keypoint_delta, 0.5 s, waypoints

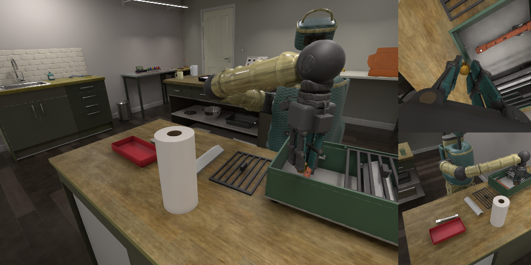R 248 273 441, 1 100 0, 98 -1 20, 21. Camera 453, -2 39 92, 100 4 0

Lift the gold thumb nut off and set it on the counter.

R434592426519500509478501487
